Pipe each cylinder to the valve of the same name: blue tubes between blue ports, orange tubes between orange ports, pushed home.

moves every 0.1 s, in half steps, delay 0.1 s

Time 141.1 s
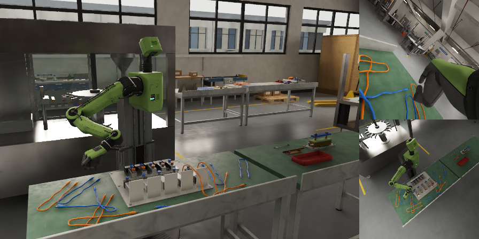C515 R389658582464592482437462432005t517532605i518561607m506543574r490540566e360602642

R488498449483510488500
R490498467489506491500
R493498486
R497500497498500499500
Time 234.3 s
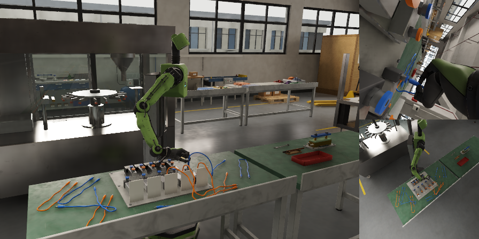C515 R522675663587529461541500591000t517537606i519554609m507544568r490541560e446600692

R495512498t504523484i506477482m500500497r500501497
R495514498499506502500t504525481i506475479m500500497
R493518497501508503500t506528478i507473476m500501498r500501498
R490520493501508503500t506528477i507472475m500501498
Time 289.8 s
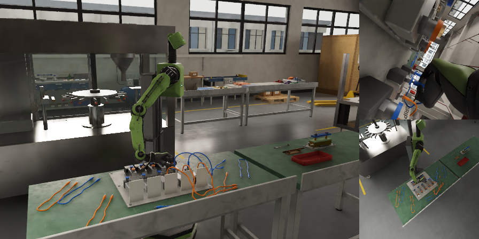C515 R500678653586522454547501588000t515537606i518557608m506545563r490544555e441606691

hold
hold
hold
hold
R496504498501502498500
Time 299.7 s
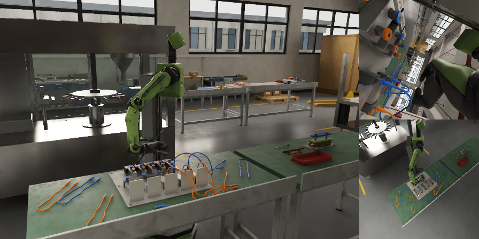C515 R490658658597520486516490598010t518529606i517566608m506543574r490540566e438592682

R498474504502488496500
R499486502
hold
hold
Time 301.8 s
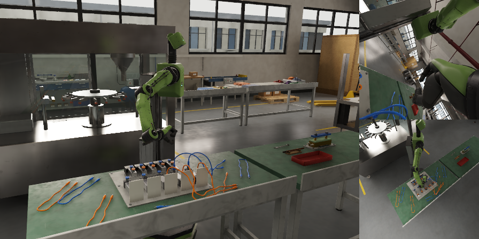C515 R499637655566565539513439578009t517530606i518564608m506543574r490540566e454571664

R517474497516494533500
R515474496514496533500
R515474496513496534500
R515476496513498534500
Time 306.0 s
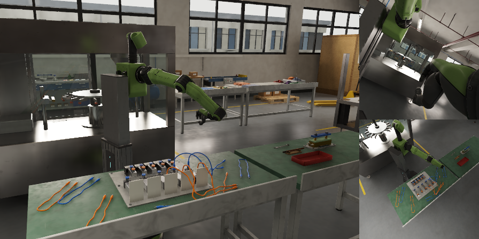C515 R536626717463578550471439574009t517530606i518564608m506543574r490540566e509560688

R492498492 B463501462
B453502451
R490498489 B445502445
B440503440
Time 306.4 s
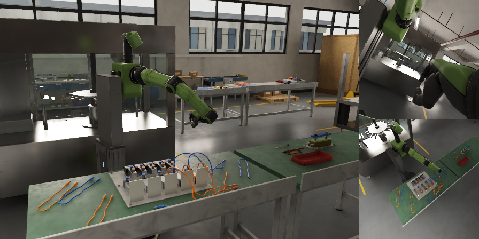C515 R516626693468578554479439577009t517530606i518564608m506543574r490540566e483560665

B437504436
B437504436
R497498501 B438504440
B443504444
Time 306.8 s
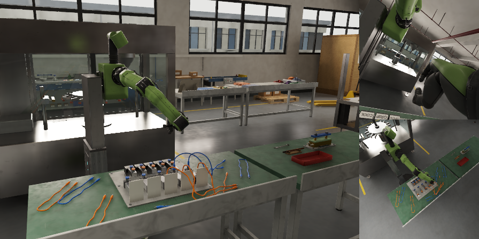C515 R479626659479578558493439579009t517530606i518564608m506543574r490540566e441560637

B450504451
B459503462
R508500508 B470502475
B483502486
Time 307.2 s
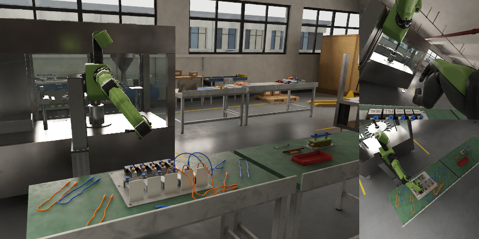C515 R447626638487578561503439579009t517530606i518564608m506543574r490540566e414560624

R510500507
hold
hold
hold
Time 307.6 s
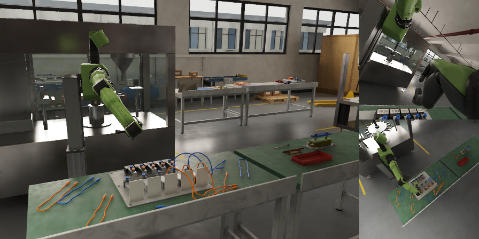C515 R443626636488578561505439579009t517530606i518564608m506543574r490540566e407560621

hold
hold
hold
hold
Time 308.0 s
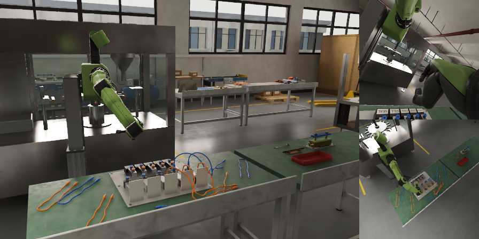C515 R442626636488578561505439579009t517530606i518564608m506543574r490540566e407560621

hold
hold
R497500501 B500500500
R498510499e500510500
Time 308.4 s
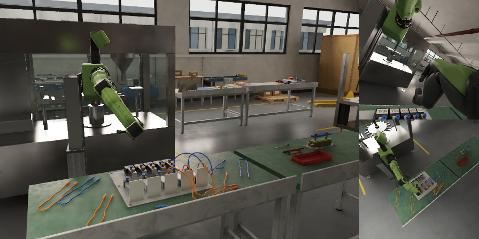C515 R442626636488578561505439579009t517530606i518564608m506543574r490540566e407560621

R500524500e500524500
R502538501e500536500
R502548501e500542500
R501554498e498546499
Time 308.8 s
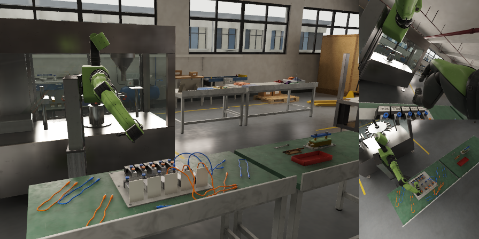C515 R442632636488578561505439579009t517530606i518564608m506543574r490540566e407567621

R501550498e498544499
R502546501e500544500
R502546501e500542500
R503546499e500544500
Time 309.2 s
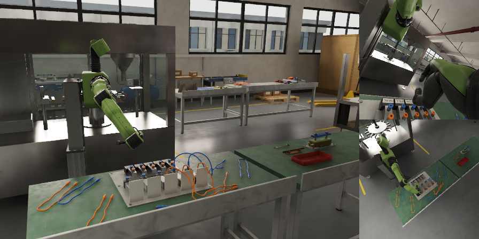C515 R442643636489579560505440580009t517530606i518564608m506543574r490540566e407577621

R503546499e500542500
R503546499e500544500
R501540498e500542500
R501526498e502536501
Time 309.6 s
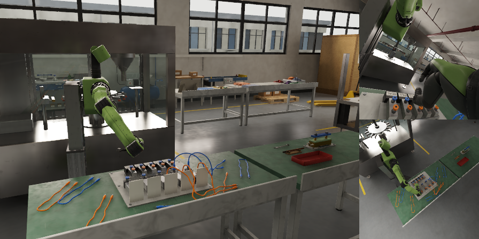C515 R442653636488579560505440580009t517530606i518564608m506543574r490540566e407587621

R502512501e502518501
hold
hold
hold
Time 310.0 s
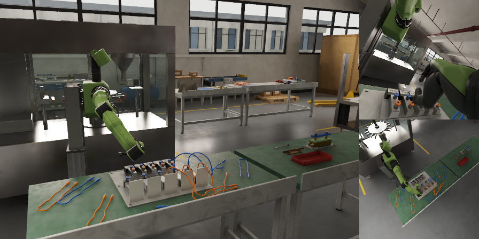C515 R442655636488578561505439579009t517530606i518564608m506543574r490540566e407590621

hold
R494502489497504507500
R488502477495508515500
R480502467494514524500
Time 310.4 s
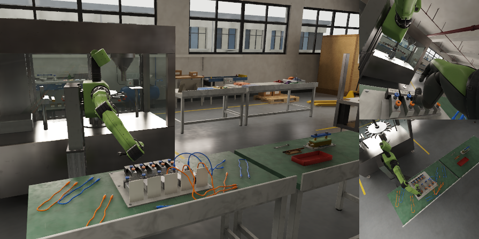C515 R442656635487579560507440580009t517530606i518564608m506543574r490540566e407590621

R476502461492518527500
R475504458490518528500
R473504457490518528500
R473504457490520528500
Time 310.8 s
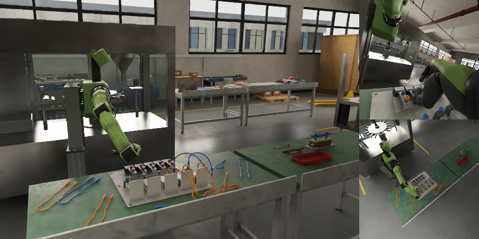C515 R437656627479579558528448581009t517530606i518564608m506543574r490540566e405591621

R475504458488522527500
R473506457489524526500
R473508457489526524500
R472514459488526521500
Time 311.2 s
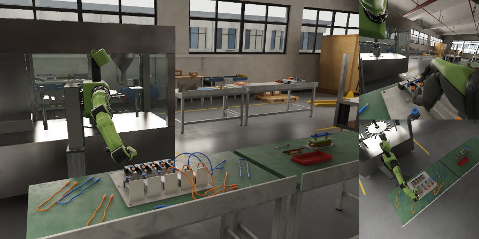C515 R430657617472578556551463578009t517530606i518564608m506543574r490540566e401593620

R471520461487528518500
R473524462487530514500
R473530462488530512500
R474536464488532512500
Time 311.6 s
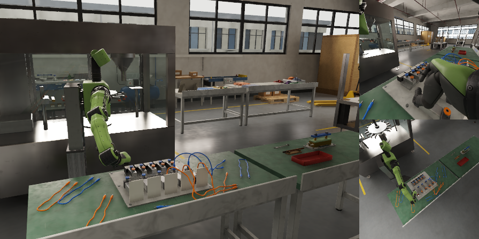C515 R424661608473579555571478567009t517530606i518564608m506543574r490540566e396596619

R475542467487532510500
R477546468488532508500
R479550469487534505500
R481554470487534505500
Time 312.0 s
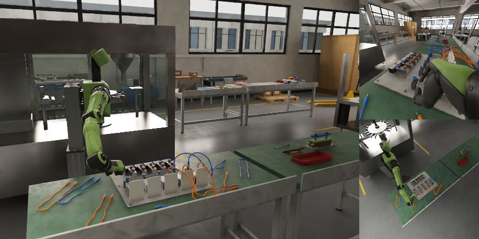C515 R419670600480582553587490548009t517530606i518564608m506543574r490540566e389601619

R485554469487534505500
R492554470486534502500
R495556472486532502500
R498550475488530503500
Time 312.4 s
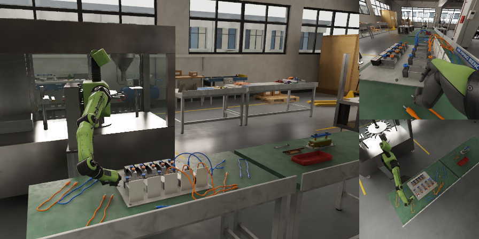C515 R416684593492587548598497522009t517530606i518564608m506543574r490540566e381608620

R501542478489526504500
R501532483490520502500
R501524487493512501500
R501512494496506500500
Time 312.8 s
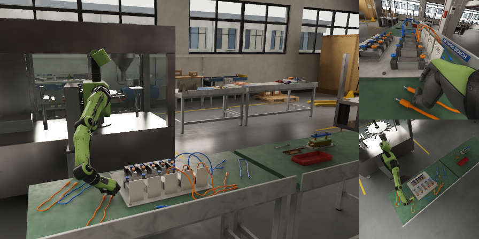C515 R416692588498590543600500504009t517530606i518564608m506543574r490540566e379611621

hold
hold
hold
R500512504498502499500
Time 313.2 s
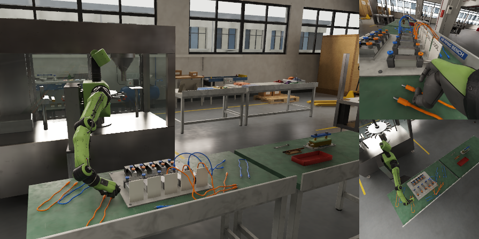C515 R416693588499591542600500503009t517530606i518564608m506543574r490540566e378611622

R503526508496506498500
R503530508496506500500
R502526505493504501500
R499522502
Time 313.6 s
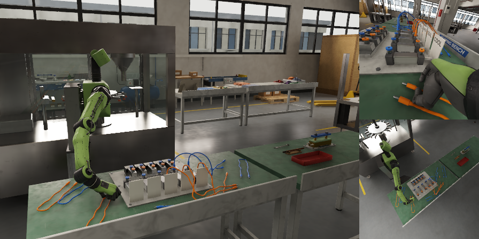C515 R417699589500592539600500499009t517530606i518564608m506543574r490540566e377613622

R499516502496502500500
R500510500496502500500
R499506502
R500504509500500500500
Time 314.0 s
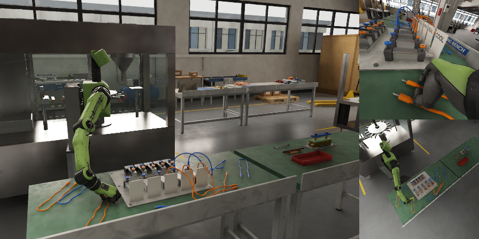C515 R417702589500593536600500498009t518530606i518564608m506543574r490540566e376613622

R501502513504498500500
R501502518507498499500
R501504518505498498500
R501504513t502500500
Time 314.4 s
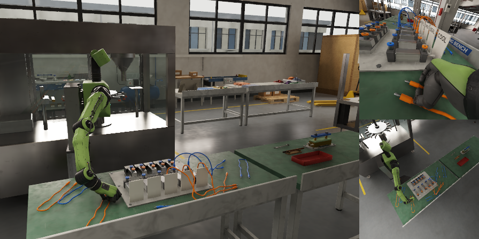C515 R417702592500592539600500500008t516530606i518564608m506543574r490540566e376613622

R499506508t503500500
hold
hold
Rt503499500
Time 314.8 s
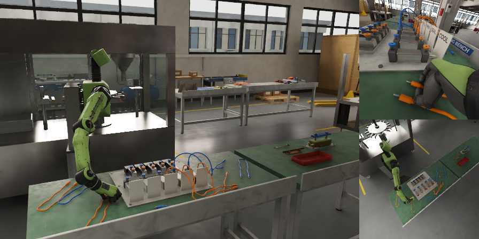C515 R417702592499592539600501500008t516530606i518564608m506543574r490540566e376613622

hold
hold
Rt503499501
hold
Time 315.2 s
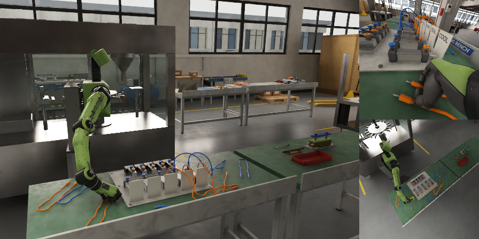C515 R417702592499592539600501500008t517530606i518564608m506543574r490540566e376613622

R500506511503500499500
R501506513
R500506500499502497500
R501506487495506498500
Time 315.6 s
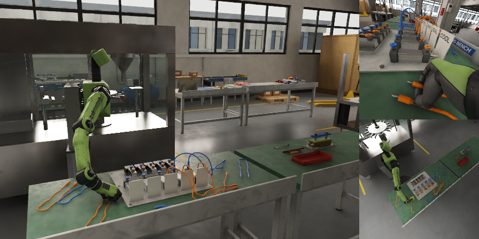C515 R417702593499592540600501501009t518529607i518564608m506543574r490540566e376612622

R500504496498504499500
R499504508503500499500
Rt498501500
R501504503t498501500
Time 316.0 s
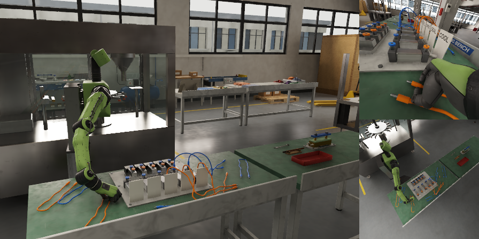C515 R417702593500592539600501500009t520529607i518564608m506543574r490540566e376613622

hold
Rt497501499i499501500
R500504500
R500504500
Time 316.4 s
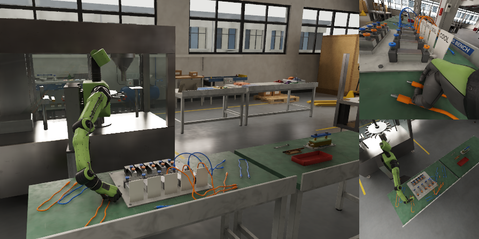C515 R417702593500592539600501500009t519529606i518564608m506543574r490540566e376613622

Rt497501500
hold
hold
Rt496501500i500499501
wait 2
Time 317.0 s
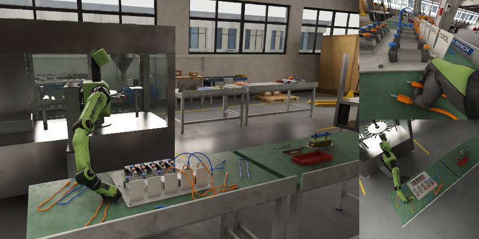C515 R417702593500592539600501499009t519529607i518564608m506543574r490540566e376613622

hold
Rt496502499
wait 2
Rt496502499i500501500
Rt495502499
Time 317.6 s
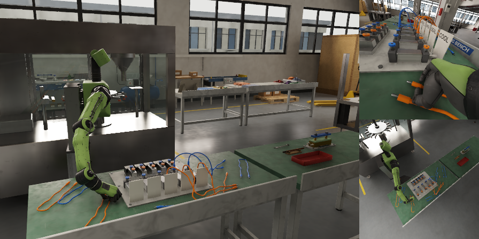C515 R417702593500592539600500499009t518529606i518564608m506543574r490540566e376613622

hold
hold
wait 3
R498504499t498505500i500495500
R496504500t499505500
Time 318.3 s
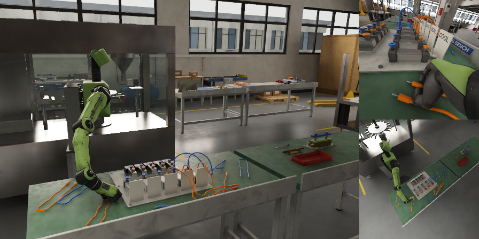C515 R417702593500592539600501499009t518530606i518564608m506543574r490540566e376613622

R496504500t499503500
Rt499499500i501495500
Ri501495500
Ri501495500
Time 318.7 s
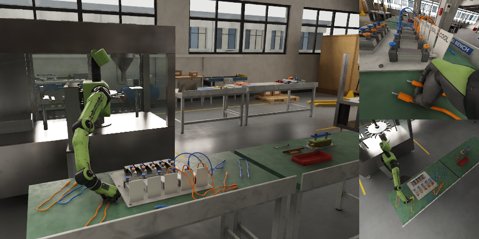C515 R416702593500592539600501499004t519531606i518559608m506543574r490540566e376613622

Ri500495500
Ri500495500
Ri500499500
Rt500512495i502490494m500500499r500500499
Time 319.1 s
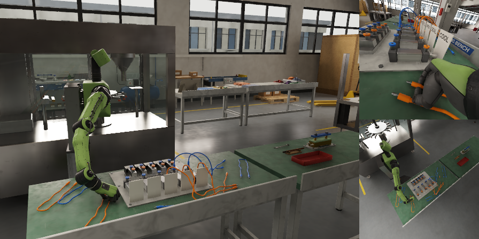C515 R416702593500592539600501500003t519530606i519555608m506543574r490540566e376613622

R500500500500500500500t502524487i505481485m500500497r500500497
Rt503530480i506475478m500500497
Rt503529480m500500497r500500497
Ri507474478m500500497r500500497
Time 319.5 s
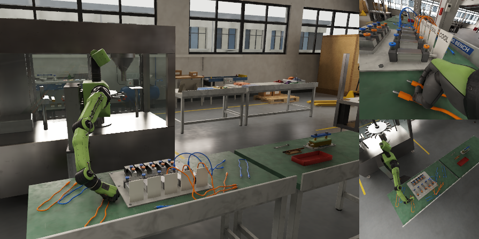C515 R416702593499592539600501500000t519534606i519554607m506543571r490540563e376613622

R500500500500500500500t503529479i507474477m500500497
Ri507473477m500500497r500500497
hold
Ri507472475m500500497r500501497
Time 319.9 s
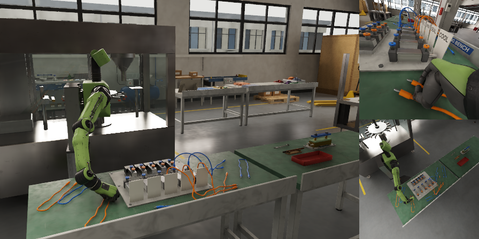C515 R416702592499592539600501500000t520535606i519555608m506543567r490540560e376613622

Rt502529478
Rt502526482i506475479m500500499r500500499
Rt500514492i503488490m500500502r500499504
Rt498500499i500503498m500500507r500499508
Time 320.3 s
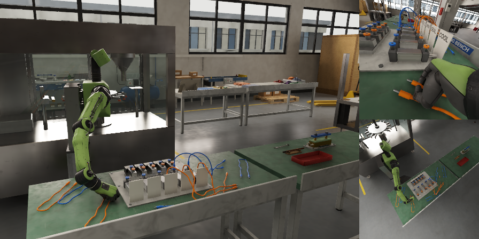C515 R416702592499592539600501500000t520535606i519554608m506543565r490541558e376613622

Rt498496500i499509499m500500507r500500507
Rt498495501i499509500r500500505
Rt497495501i499507500m500500502r500500502
Rt497496501i499502501m500500502
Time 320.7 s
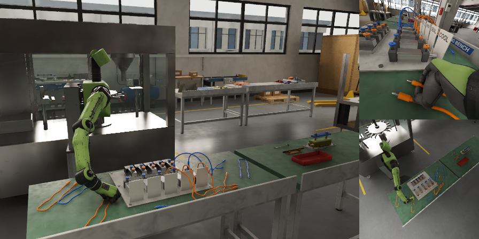C515 R416702592499592539600501500005t519532606i518562607m506543572r490540565e376613622

Ri500499500
R497504501m500501501
R497506501499500497500
R495506502i500499500
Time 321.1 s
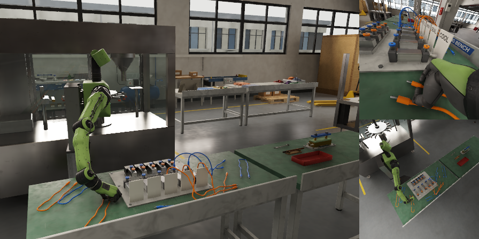C515 R417702593499592539600501500009t518530607i518564608m506543574r490540566e376613622

Rt499503498i500496498r500500499
Rt500508496i501492496m500500497r500500497
R497506501t501512495i502489495
Rt499498502i499502502m500500501r500500501
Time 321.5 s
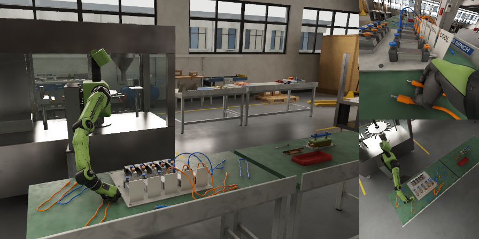C515 R416703593499592539600501500003t518533604i519558605m506544572r490540564e375613622

Rt499498502i499503503
Rt500510497i501492497m500500501r500501500
Rt502521488i504480487m500500497r500500497
Rt503529481i506476482r500500497
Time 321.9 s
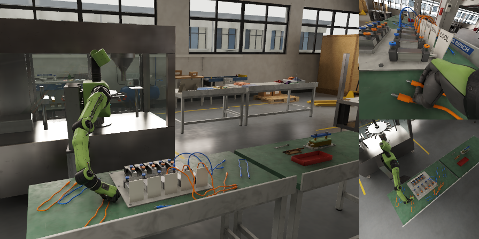C515 R416703593499592539600501500001t519534605i519556606m507544573r490541565e375613622

Rt503528481i506477483m500500497r500500497
Rm500500497r500500497
Ri506476482m500500497
Rt503527480i506476481m500500497r500501497
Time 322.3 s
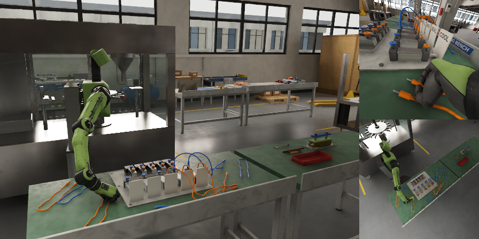C515 R416703592500592539600501500000t519536605i519556607m507544569r490540561e375613622

Rm500500497
hold
Rt503527480i506475480m500500497r500501498
hold
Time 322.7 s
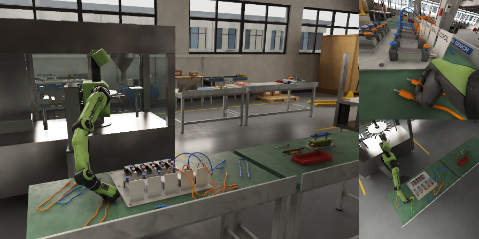C515 R416703592500592539600500500000t519537605i519556607m507544566r490542558e375613622

hold
Rm500501499r500501499
hold
hold
R504482502506496501500
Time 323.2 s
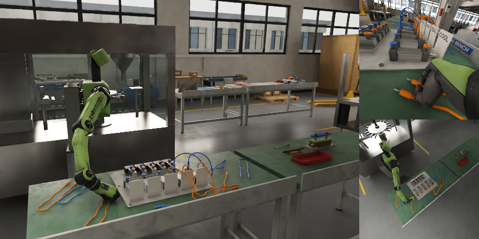C515 R416703592500592539600500500000t519537605i519556607m507545563r490543556e375613623

R503462497512494503500
R505452474507502510500
R504450447497512516500
R503456434489522519500
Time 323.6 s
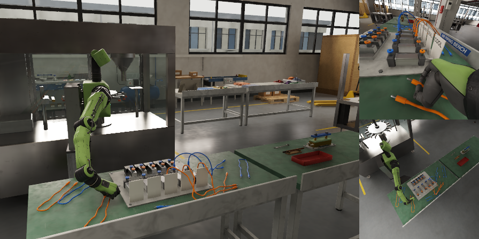C515 R417695588496590543600505499000t519537605i519557607m507545563r490543556e378610621

R506466428486526518500
R506472428484530517500
R505476430483532514500
R505478430481532509500
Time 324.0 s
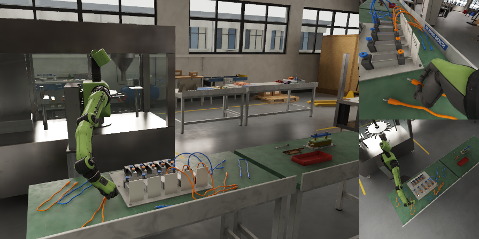C515 R417687572491593535596518478000t519537605i519557607m507545563r490543556e383605620

R505478434482532507500
R504480436480532504500
R504482436479532502500
R504484438481532498500
